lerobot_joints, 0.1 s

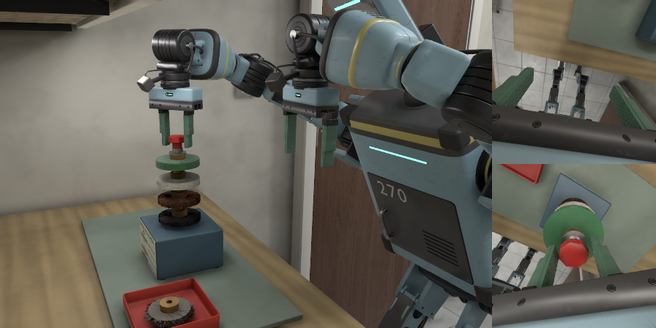R joints 147 28 -106 64 -65 102 -6, 590 -239 308, 0 0 -100, 65 -76 0, 47. L joints 144 19 -84 92 118 -104 78, 432 49 326, 0 0 -100, 0 -100 0, 110. Torso joints 416. Base. Camera 876 700 507, -43 -87 -25, -90 44 1
{"right_j1.pos": 147.0, "right_j2.pos": 28.2, "right_j3.pos": -106.0, "right_j4.pos": 63.6, "right_j5.pos": -65.4, "right_j6.pos": 101.6, "right_j7.pos": -6.5, "right_grip.pos": 43, "left_j1.pos": 144.4, "left_j2.pos": 19.0, "left_j3.pos": -83.9, "left_j4.pos": 91.9, "left_j5.pos": 118.4, "left_j6.pos": -103.6, "left_j7.pos": 77.8, "left_grip.pos": 100, "t1.pos": 416.2, "forward.pos": 0.0, "left.pos": 0.0, "turn_left.pos": 0.0}

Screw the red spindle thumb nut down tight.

{"right_j1.pos": 145.1, "right_j2.pos": 28.5, "right_j3.pos": -102.3, "right_j4.pos": 63.4, "right_j5.pos": -67.8, "right_j6.pos": 103.3, "right_j7.pos": -33.4, "right_grip.pos": 43, "left_j1.pos": 144.4, "left_j2.pos": 19.0, "left_j3.pos": -83.9, "left_j4.pos": 91.8, "left_j5.pos": 118.4, "left_j6.pos": -103.6, "left_j7.pos": 77.8, "left_grip.pos": 100, "t1.pos": 416.2, "forward.pos": 0.0, "left.pos": 0.0, "turn_left.pos": 0.0}
